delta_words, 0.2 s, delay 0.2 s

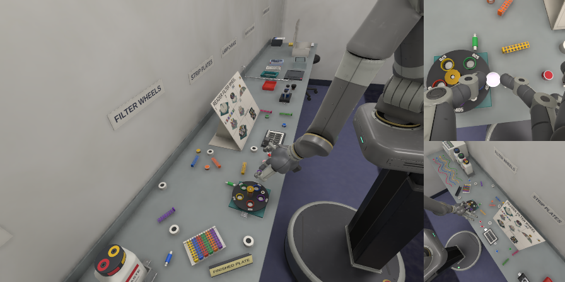R 143 643 589, -52 79 33, 54 0 84, 21, tips 0 -25 176, 30 107 170, 0 19 178, -30 107 170. Camera 744, -6 62 78, 100 9 0

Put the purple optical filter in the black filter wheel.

R left 5 down 28 near 77 ccw 6 close 15t500503499i500500500m500496499r500500500
